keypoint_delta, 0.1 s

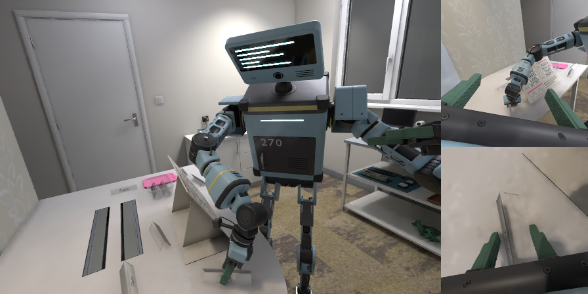R -31 560 522, -44 90 -7, 12 13 98, 51. L 370 157 493, -96 7 28, 28 39 88, 110. Base. Camera 580, -2 29 96, 100 8 0

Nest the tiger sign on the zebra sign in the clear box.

R499505501499500499499500499 L500500500 B500500500
